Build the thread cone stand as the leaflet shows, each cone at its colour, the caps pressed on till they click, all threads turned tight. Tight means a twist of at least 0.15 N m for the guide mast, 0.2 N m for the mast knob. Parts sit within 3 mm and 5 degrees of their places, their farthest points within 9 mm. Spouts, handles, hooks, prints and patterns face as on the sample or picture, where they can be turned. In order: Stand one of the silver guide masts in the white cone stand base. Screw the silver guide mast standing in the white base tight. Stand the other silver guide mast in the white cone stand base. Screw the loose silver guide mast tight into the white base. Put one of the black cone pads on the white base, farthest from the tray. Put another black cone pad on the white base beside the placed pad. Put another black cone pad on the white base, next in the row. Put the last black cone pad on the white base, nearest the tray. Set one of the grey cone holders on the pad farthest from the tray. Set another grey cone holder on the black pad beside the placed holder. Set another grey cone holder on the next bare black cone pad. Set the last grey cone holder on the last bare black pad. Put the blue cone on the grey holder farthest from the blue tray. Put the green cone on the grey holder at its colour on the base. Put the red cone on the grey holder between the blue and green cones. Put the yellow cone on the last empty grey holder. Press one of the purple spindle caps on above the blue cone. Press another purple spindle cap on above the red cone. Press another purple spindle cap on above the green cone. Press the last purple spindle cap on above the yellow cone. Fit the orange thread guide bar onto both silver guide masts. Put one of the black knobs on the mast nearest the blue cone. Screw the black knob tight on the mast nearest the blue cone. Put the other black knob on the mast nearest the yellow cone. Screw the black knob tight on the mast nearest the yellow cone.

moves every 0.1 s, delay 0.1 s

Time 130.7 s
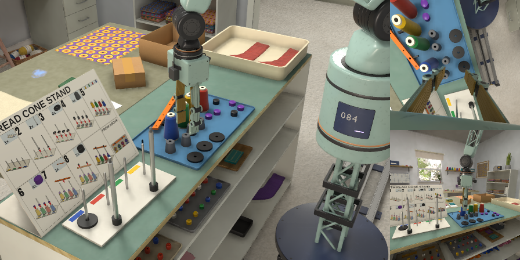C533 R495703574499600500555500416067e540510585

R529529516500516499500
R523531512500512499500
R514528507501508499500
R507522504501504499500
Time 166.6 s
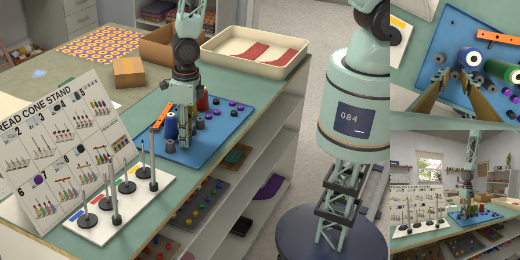C533 R494728586500600500522500598035e522529591

R497466495
R493460490500501500500
R488456482500502499500
R482457474500503499500
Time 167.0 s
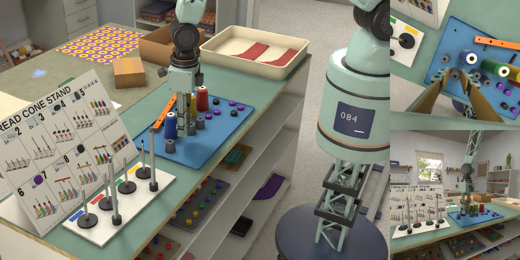C533 R492713583499600500523500597035e530519591

R477463467500503499500
R475469463500503500500
R472475460500504500500
R471480457499504500500
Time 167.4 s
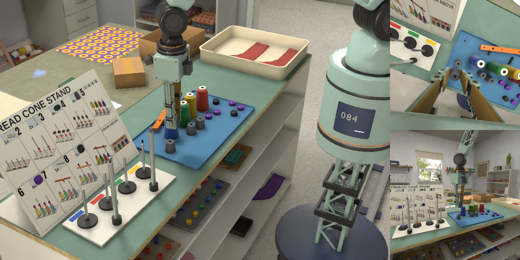C533 R483698570500600501528499596035e539511585

R469485455499504500500
R469488455499504501500
R469491455499505501500
R468493454498505502500
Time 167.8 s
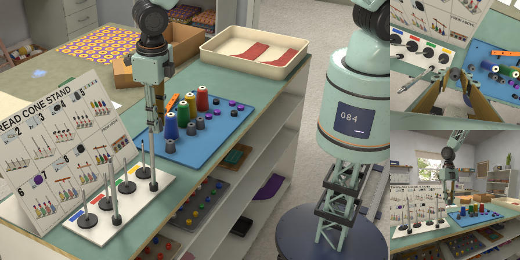C533 R470691551501600501533498594035e539514575

R469495454498505502500
R469496453498504502500
R468496454499504501500
R468497454499504501500
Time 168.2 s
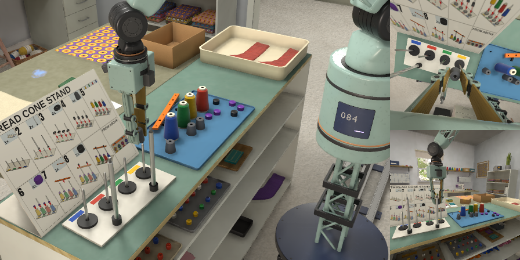C533 R457689532501600501540499592035e536521565

R468498454499505502500
R469498454498505502500
R468499454498504502500
R468501454498504502500
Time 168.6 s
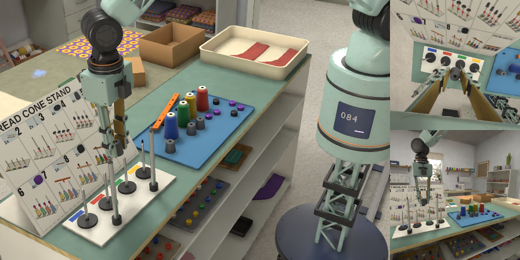C533 R444687513502600501546498589035e531533555

R468503453499505502500
R469505455499505502500
R473509461498504502500
R479511470498503502500
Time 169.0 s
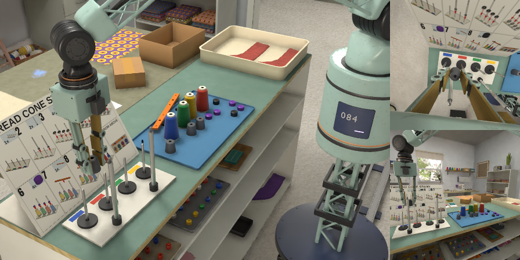C533 R431688494502600502552498585035e525550545

R486511481
R492511489
R497509496
R499504499
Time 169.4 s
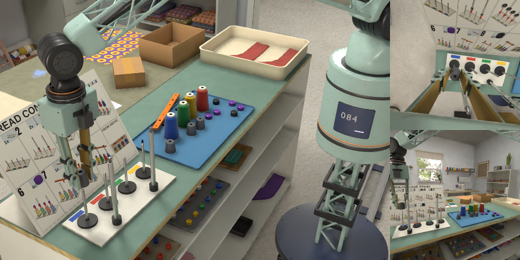C533 R426692487501600501554499584035e521562540

R500502500
hold
hold
hold
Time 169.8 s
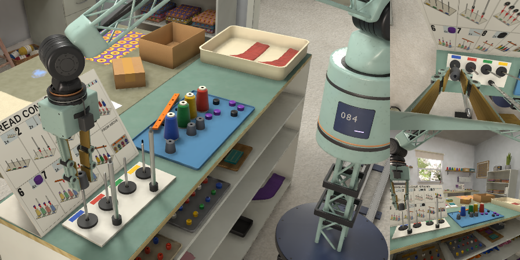C533 R426693487500600500554500584035e521561540

R500503500
R500506500
R500509500
R501510500
R501512500
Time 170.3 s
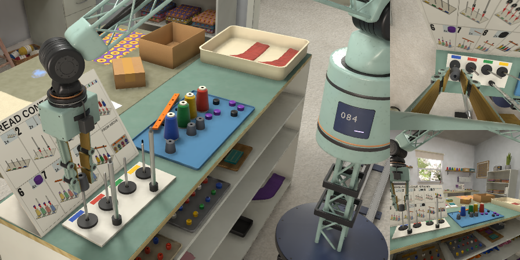C533 R426695487500600500554500584035e521563539

R500514500
R500520500
R500527500
R500536500
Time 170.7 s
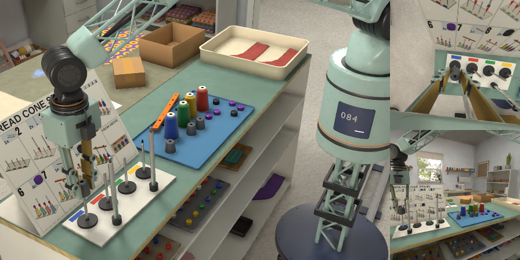C533 R426701487500600500553500584035e520566539

R500539500
R500537500
R500532500
R500522500
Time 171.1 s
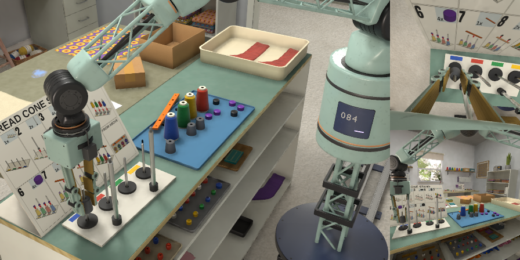C533 R426715487501600500553499584035e517576537

R500515500
R500509500
R500504500
R500501500
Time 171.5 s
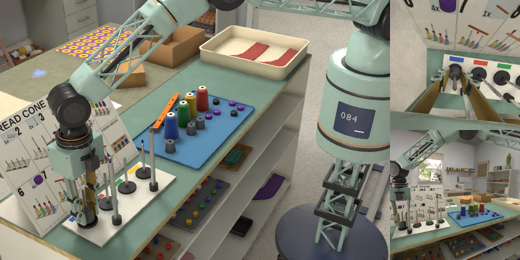C533 R426724487500600500553500584035e515580537

hold
R500500500
hold
R500500500500501500511
hold
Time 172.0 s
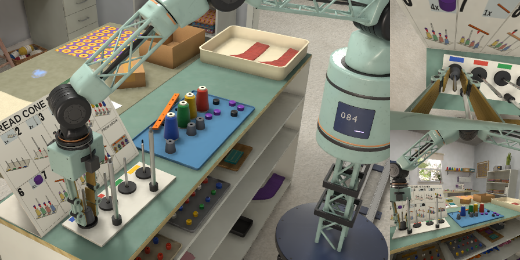C533 R426724487500600500554500584035e515580537

R500500500500500500500
hold
hold
hold
R500490500
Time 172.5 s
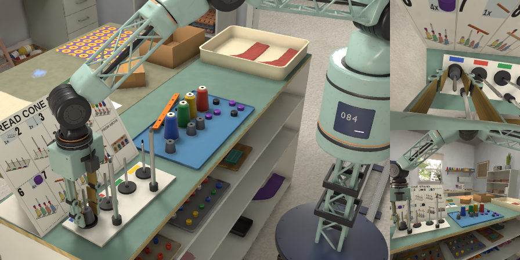C533 R426724487500600500554500584047e515580536

R500478500
R500464500
R500457500
R500451503
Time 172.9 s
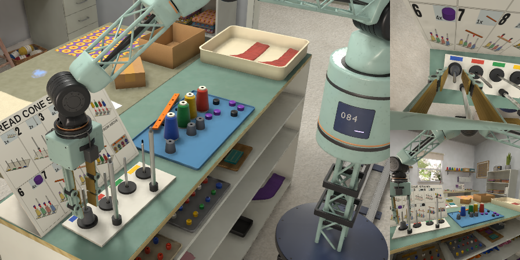C533 R426714487499600500554501584047e517574537

R501448508
R502453518
R504462529
R506477541500501499500
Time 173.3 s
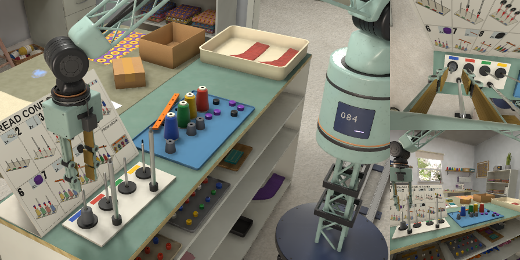C533 R427696490499600500554501584047e521559541

R508491549501502499500
R511503552
R514509552501501498500
R517511552501502499500
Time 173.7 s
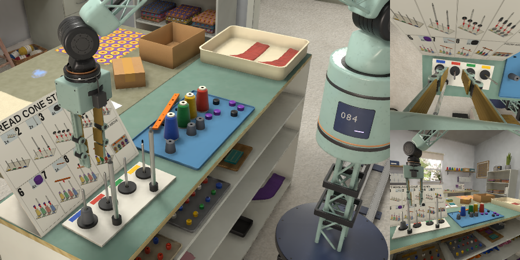C533 R430690509499600499555501583047e523545553

R519512552501502499500
R523511549
R525512548501501499500
R527512547
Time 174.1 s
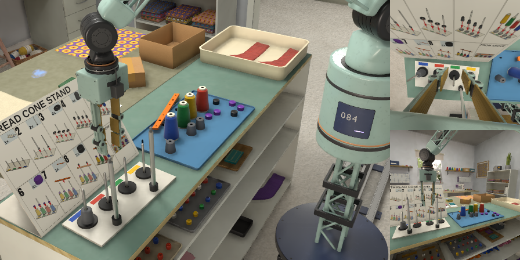C533 R439696533499600499557502582047e525536564

R529511545501501499500
R532512543
R535513541502501498500
R536513540502502498500
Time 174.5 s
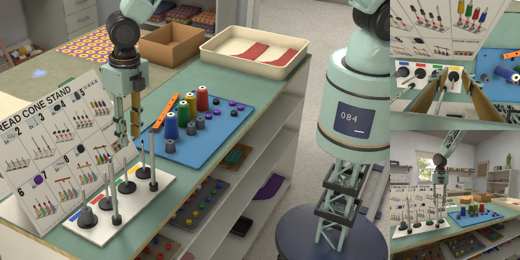C533 R452701552498600499558502581047e527528574

R538514538
R540515535501501499500
R540516532501501499500
R536517527
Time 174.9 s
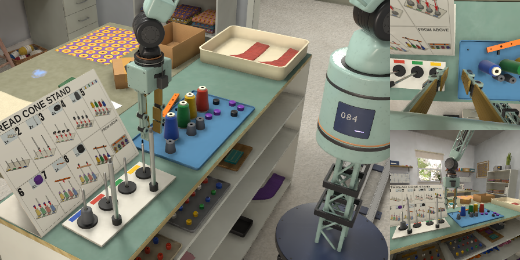C533 R468707567498600499560502580047e529522582

R530516522501501498500
R521514514
R513511508
R506507504
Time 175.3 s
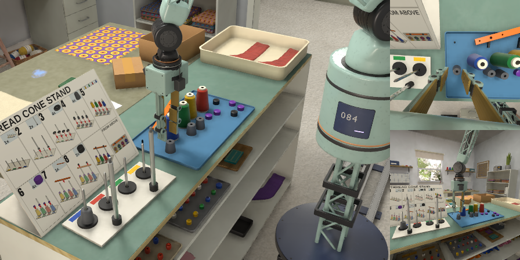C533 R479714575499600499561502579047e529521586

R502504501
R500502500
hold
hold
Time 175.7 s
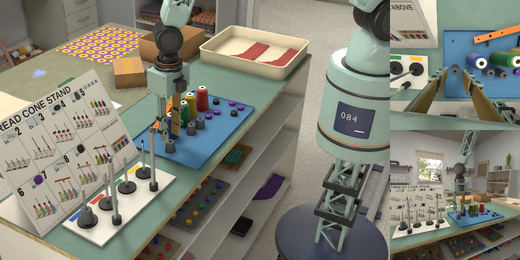C533 R480715576500600500561500579047e528523586

R500507500
R500514500
R500522500
R500524500
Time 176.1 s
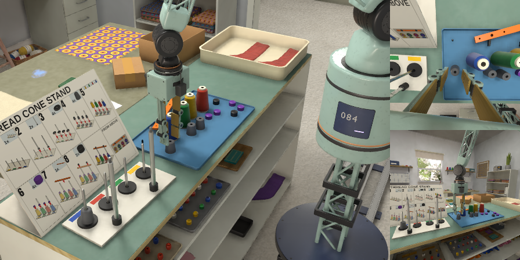C533 R480719576500600500561500579047e526525586

R500521500
R500516500
R500508500
R500505500
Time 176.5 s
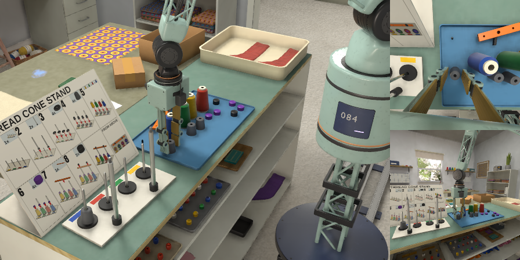C533 R480727576500600500561500579047e521532585

hold
hold
hold
R500500500500500500486
hold
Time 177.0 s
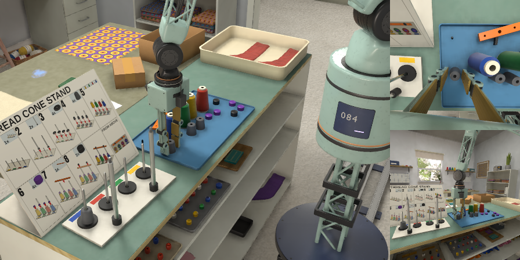C533 R480728576500600500561500579047e521533585

hold
hold
hold
R500500500500500500494
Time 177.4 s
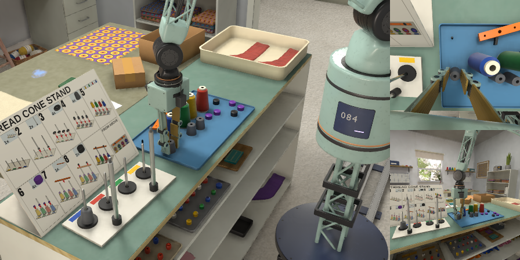C533 R480728576500600500561500579036e521533585

hold
hold
R499490500
R496480498
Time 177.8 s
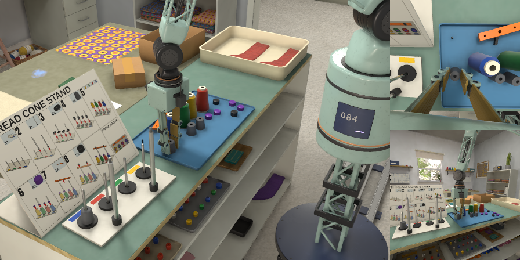C533 R480728576500600500561500579036e521533585

R489469494
R480466489
R472465483501499499500
R466467478
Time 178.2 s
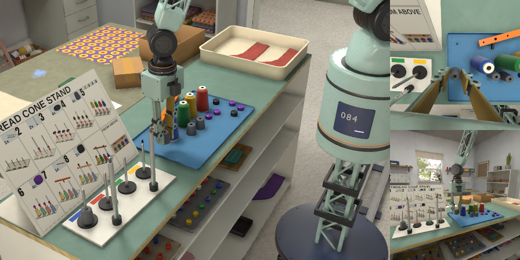C533 R475715573500600500561500579036e526526585

R463472472500499500500
R462476469499498501500
R463479466
R465481463499498501500
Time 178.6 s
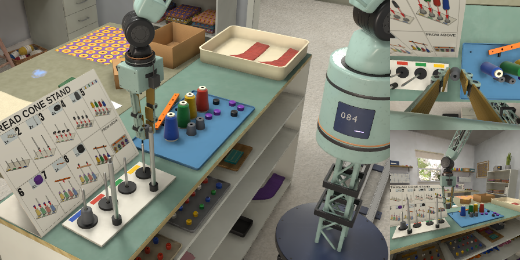C533 R459703562501600501559499581036e528524580

R468483459
R471485457
R474486454499499502500
R478487452499498502500
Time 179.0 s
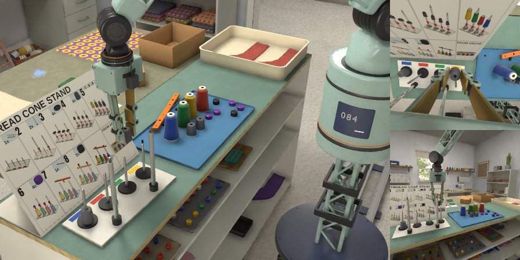C533 R447696545502600501558498582036e527529572

R482488450
R486489449499498501500
R489491448
R493494448499498501500
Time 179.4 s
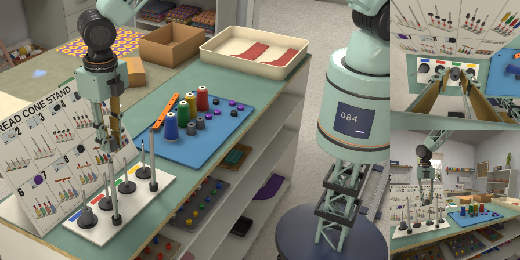C533 R439690524501600501555499583036e526535561

R496500455
R498505466
R500508480
R500509490498499501500
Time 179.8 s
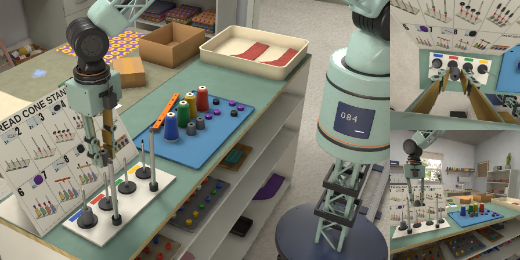C533 R438691507501600502554498584036e526542550

R500506497
R501504499
hold
hold
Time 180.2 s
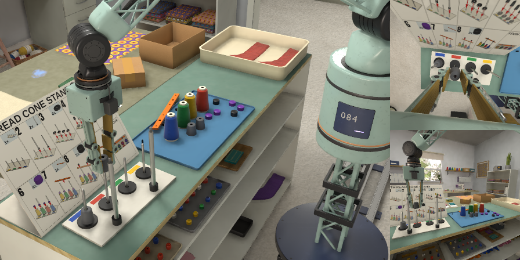C533 R438693505500600500554500584036e526543549

hold
R499503500
R500507500
R500510501
R500510501
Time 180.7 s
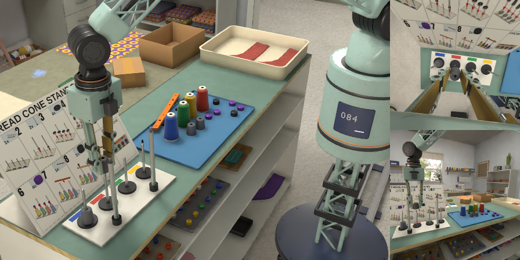C533 R438694505500600500554500584036e526544549

R500511500
R500514500
R500521500
R500527500
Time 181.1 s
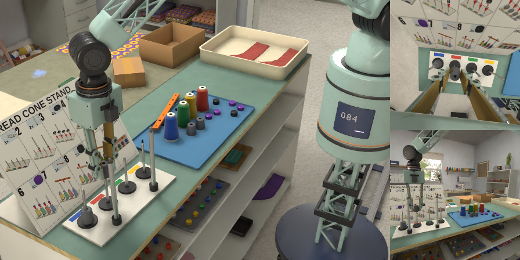C533 R438698505500600500554500584036e524547548

R500535500
R500538500
R500537500
R501531500
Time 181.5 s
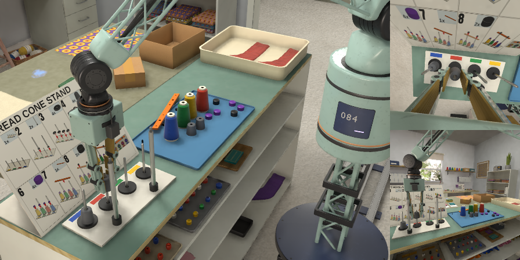C533 R438713505501600500554499584036e521555546

R500522500
R500515500
R500509500
R500505500
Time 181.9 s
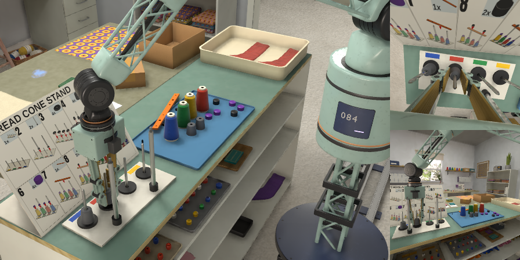C533 R438723505500600500554500584036e518562545

hold
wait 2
R500500500500500500511
hold
hold
